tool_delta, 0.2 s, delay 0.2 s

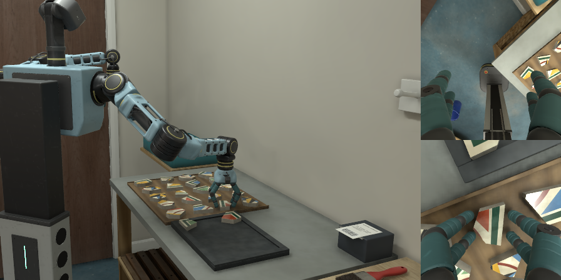R 63 606 1646, 0 100 0, -100 0 -9, 48, tips 19 -32 131, 19 32 131, -19 32 131, -19 -32 131. L -432 308 2074, 0 100 0, 94 0 -34, 112, tips 19 66 131, 19 -66 131, -19 -66 131, -19 66 131. Base. Camera 636, 0 22 98, 100 -2 0

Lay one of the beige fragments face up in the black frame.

R499499502500500500501t500500500i500500500m500500500r500500500 L500500500500500500500 B500500500
